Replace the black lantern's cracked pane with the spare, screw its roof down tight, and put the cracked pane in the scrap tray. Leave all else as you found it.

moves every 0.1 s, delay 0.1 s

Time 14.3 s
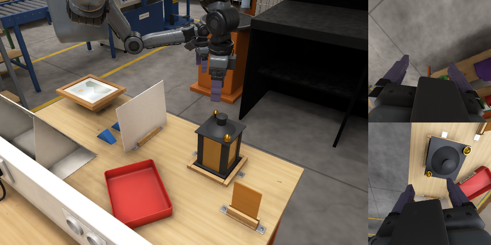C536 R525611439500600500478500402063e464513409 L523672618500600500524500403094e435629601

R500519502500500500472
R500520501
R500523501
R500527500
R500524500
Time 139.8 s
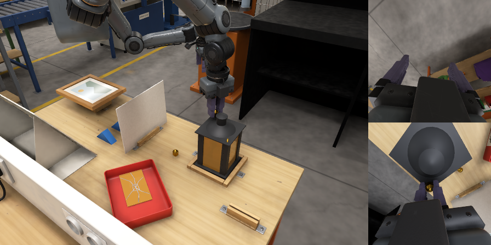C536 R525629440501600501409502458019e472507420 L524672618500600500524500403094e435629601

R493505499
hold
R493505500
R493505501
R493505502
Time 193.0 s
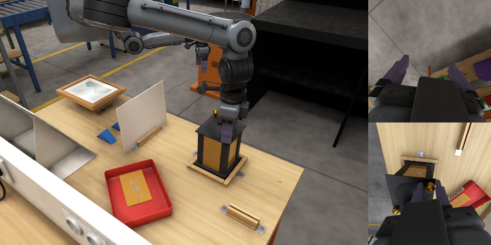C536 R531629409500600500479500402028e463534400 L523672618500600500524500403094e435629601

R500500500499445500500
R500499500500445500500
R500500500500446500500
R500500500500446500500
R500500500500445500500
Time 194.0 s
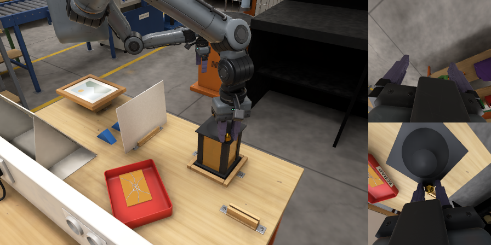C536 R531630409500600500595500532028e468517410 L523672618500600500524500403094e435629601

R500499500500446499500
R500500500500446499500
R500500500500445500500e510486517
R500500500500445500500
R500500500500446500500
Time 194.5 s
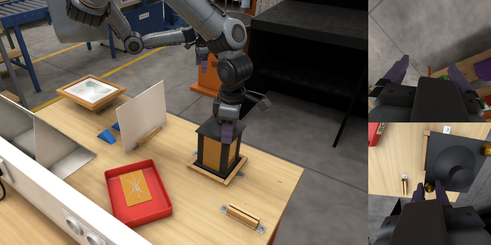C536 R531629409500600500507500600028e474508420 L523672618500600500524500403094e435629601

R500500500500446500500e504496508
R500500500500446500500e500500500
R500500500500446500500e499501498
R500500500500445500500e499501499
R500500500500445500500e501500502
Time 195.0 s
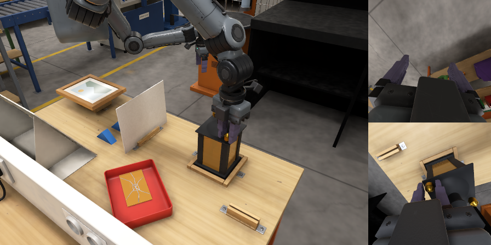C536 R531629409500600500423500564028e475507422 L523672618500600500524500403094e435629601

R500500500500449500485e501500501
R500500500500469500500
R500500500500490500500
hold
hold
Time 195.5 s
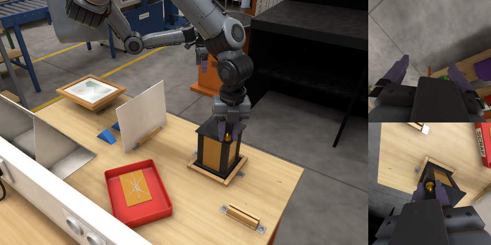C536 R532629409500600500400500499027e475507423 L523672618500600500524500403094e435629601

hold
hold
R500500500500500500493
R500500500500500500504
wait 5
R501500500500523500500
R501500500500547500500
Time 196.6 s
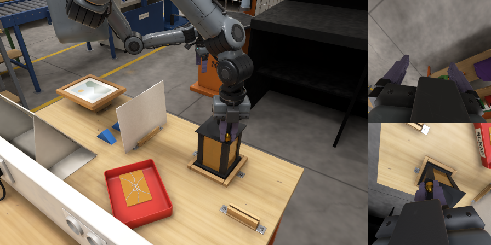C536 R531629409500600500401500514019e474507421 L523672618500600500524500403094e435629601

R500500500500554500500
R500500500500555500500
R500500500500555500500
R500500500500555500500
R500500501500555500500
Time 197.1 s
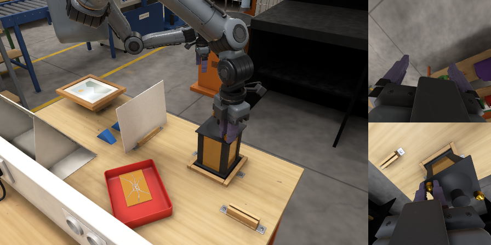C536 R531629409500600500454500589019e470513414 L523672618500600500524500403094e435629601

R500500501500554500500
R500500501500554500500
R500500501500554500500
R501500501500555500500
R501500501500555499500
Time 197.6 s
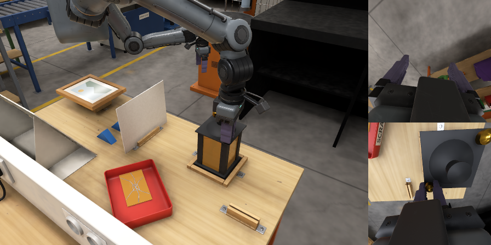C536 R531629409500600500554500584019e466521406 L523672618500600500524500403094e435629601

R501500501500554499500
R501500501500554500500
R501501502500555500500
R501501502500555500500
R501501502501554499500
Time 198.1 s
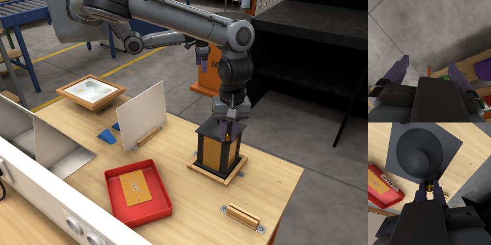C536 R531629409499600499599500483019e464532401 L523672617500600500524500403094e435629601

R501501501500554499500
R501501501500554500500e500504499
R501501501500555500500e500500500
R501501501500555499500e500500500
R501501501500555499500e500500500
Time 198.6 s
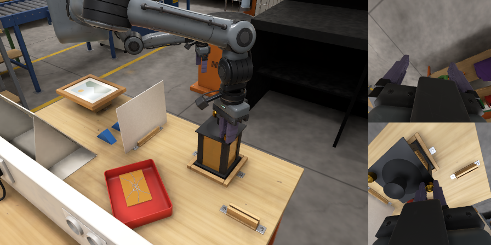C536 R531630409499600500543500410019e463535400 L523672618500600500524500403094e435629601

R502501501500554499500
R502501501500554499500e500500500
R502501501500555499500
R502501501500551499510
R501501500500531500509
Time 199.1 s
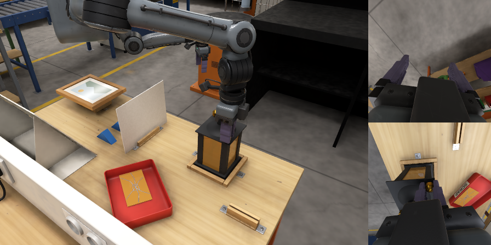C536 R531630409499600500444500417019e463535400 L523672618500600500524500403094e435629601

R501501500500510499500
hold
hold
hold
R501500500500496500500
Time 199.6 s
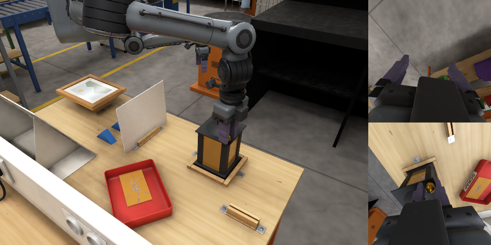C536 R531630409500600500430500429028e462537399 L523672618500600500524500403094e435629601

R501499500500477500500
R500499500500456500500
R500499500500447500500
R500500500500445500500
R500500500500445500500
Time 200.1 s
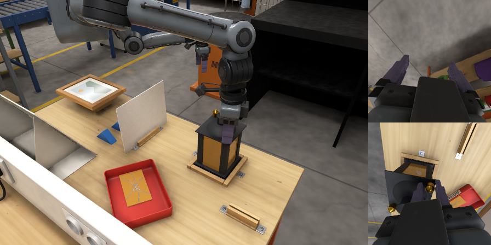C536 R531630409500600500500500400028e463533401 L523672618500600500524500403094e435629601

R500500500500445500500
R500500500500445500500e505483508
R500500500500446500500
R500500500500446500500
R499500500500445500500
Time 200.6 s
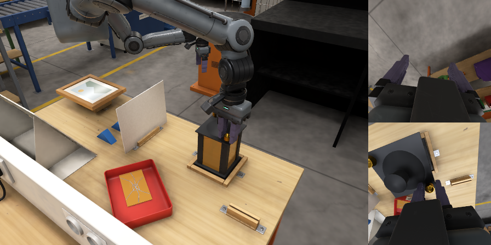C536 R532630409500600500581500442028e465526404 L523672618500600500524500403094e435629601

R500500500500445499500
R501500500500446499500e505483512
R500499500500446500500
R500499500500445500500
R500500500500445500500
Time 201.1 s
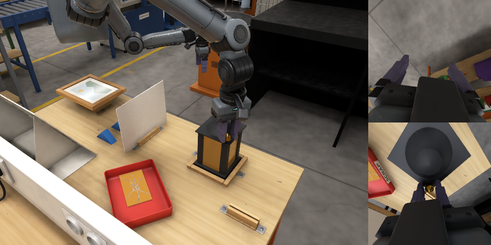C536 R531629409500600500591500542028e468517410 L523672618500600500524500403094e435629601

R500500500500446500500
R500500500500446500500
R500500500500446499500
R500500500500446499500e509487518
R500500500500445500500
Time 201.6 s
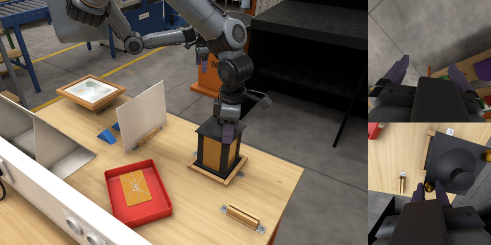C536 R532630410500600500508500600028e472510418 L523672618500600500524500403094e435629601

R500500500500445500500e505496507
R500500500500446500500e499500498
R500500499500446500500e499501498
R500500500500445500500e499501499
R500500500500445500500e499501499
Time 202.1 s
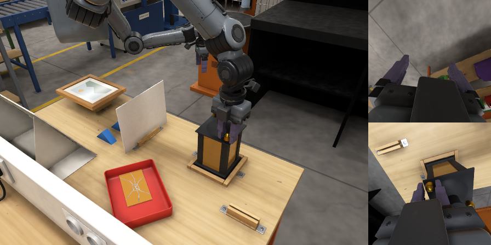C536 R532630409500600500411500546028e475507422 L523672618500600500524500403094e435629601

R500500500500449500485e500500500
R500500500500469500500
R500500500500490500500
hold
R500500500500500500500
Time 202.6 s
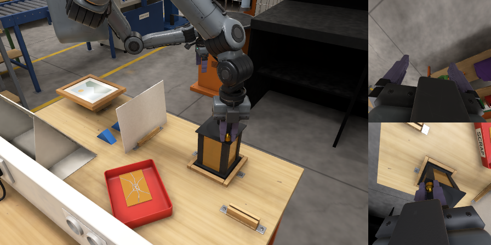C536 R531630409500600500400500499019e475507422 L523672618500600500524500403094e435629601

hold
R500500500500500500493
R500500500500500500504
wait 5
R500499500500524500500
R500499500500547500500
R500499500500554500500
R501499500500554500500
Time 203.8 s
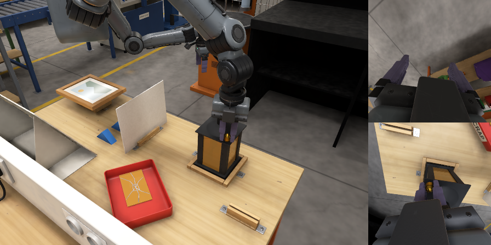C536 R531630409500600500406500534019e473509419 L523672618500600500524500403094e435629601

R501499500500555500500
R501499501500555500500
R501499501500554500500
R501499501500554499500
R501499501500555499500
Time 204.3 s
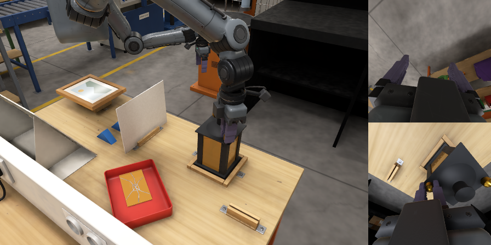C536 R531630409500600500484500599019e469516411 L523672618500600500524500403094e435629601

R500499501500554500500
R500499501500554500500
R501499501500555499500
R501499501500555499500
R501499501500554500500
